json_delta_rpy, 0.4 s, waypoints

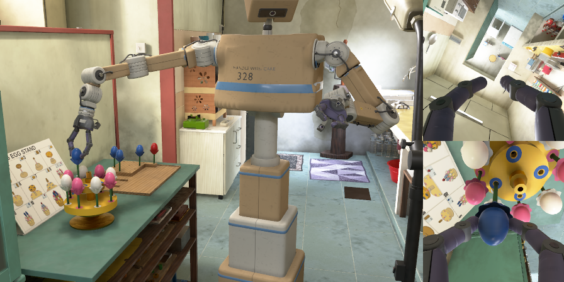R 493 -601 274, 36 -7 -93, 11 99 -3, 34, tips 0 -25 146, 0 25 146. L 518 327 467, 99 4 -14, -10 85 -52, 16, tips 0 16 146, 0 -16 147. Base. Camera 1756 489 691, -90 -38 -23, -39 92 -1

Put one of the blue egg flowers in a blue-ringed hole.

{"right": {"position": {"x": -0.1, "y": -0.9, "z": -16.5}, "rotation": {"roll": 0.0, "pitch": -0.1, "yaw": 0.0}, "grip": 0.15, "thumb": {"thumb_x": 0.0, "thumb_y": 5.8, "thumb_z": -1.4}, "index": {"index_x": 0.0, "index_y": -8.8, "index_z": -1.7}}, "left": {"position": {"x": 0.3, "y": 0.0, "z": -0.1}, "rotation": {"roll": 0.0, "pitch": -0.1, "yaw": 0.0}, "thumb": {"thumb_x": 0.0, "thumb_y": 0.1, "thumb_z": 0.0}, "index": {"index_x": 0.0, "index_y": -0.1, "index_z": 0.0}}, "base": {"forward": 0.1, "left": 0.1, "turn_left": 0.0}}
